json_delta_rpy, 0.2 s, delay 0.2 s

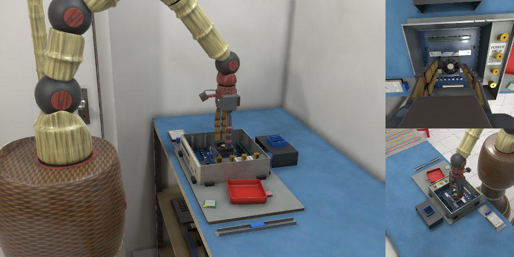R 565 122 94, 0 0 -100, 4 -100 0, 68. Camera 184 -1145 686, 19 90 -39, 98 -20 1

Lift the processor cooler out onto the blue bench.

{"arm": {"position": {"x": -0.4, "y": 0.2, "z": -9.8}, "rotation": {"roll": -0.1, "pitch": -0.1, "yaw": 0.0}, "grip": 0.37}}
